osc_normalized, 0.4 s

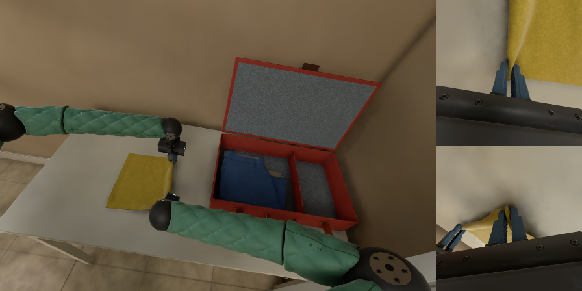R 628 -112 27, 43 22 -87, -90 9 -42, 9. L 842 -29 23, 0 0 -100, -18 98 0, 8. Base. Camera 357 -303 799, 64 10 -76, 30 -95 12

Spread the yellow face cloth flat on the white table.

[-0.002, -0.001, 0.032, 0.001, 0.001, -0.012, -0.08, -0.001, 0.001, 0.021, 0.003, 0.003, 0.000, -0.08, 0.000, 0.000, 0.000]
